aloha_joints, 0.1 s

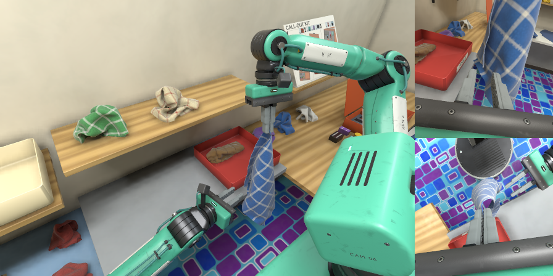R joints 140 40 -98 105 -32 104 90, 383 -149 1245, -24 8 -97, 32 95 0, 2. L joints 58 40 -65 139 56 -33 19, 391 -59 1022, 16 -97 -20, -99 -16 1, 24. Torso joints 546. Base. Camera 65 281 1605, 64 -46 -61, -59 -81 -1
[1.012, 0.695, -1.136, 2.428, 0.985, -0.579, 0.329, 0.22, 2.441, 0.690, -1.711, 1.827, -0.552, 1.814, 1.565, 0.02, 0.546, 0.000, 0.000, 0.000]

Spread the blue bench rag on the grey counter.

[0.953, 0.620, -1.096, 2.440, 0.828, -0.666, 0.438, 0.22, 2.441, 0.690, -1.711, 1.827, -0.552, 1.814, 1.564, 0.00, 0.546, 0.000, 0.000, 0.000]
